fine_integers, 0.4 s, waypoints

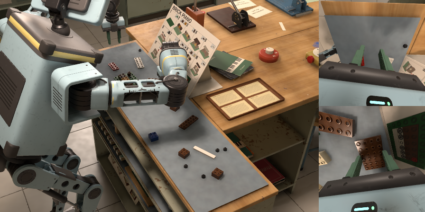R 556 -129 830, 0 -1 -100, 95 -31 1, 57. L 520 290 896, 0 0 -100, 93 -36 0, 39. Base. Camera -414 -1357 1993, 46 62 -63, 80 -60 0
55607,-12893,82967,25388,18373,6,5657,52014,29035,89576,25863,17803,-4,3936,0,0,0

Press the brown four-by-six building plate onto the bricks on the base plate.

54957,-11920,87597,25359,18517,57,4693,51986,29039,89549,25919,17727,0,3936,-21,20,-4
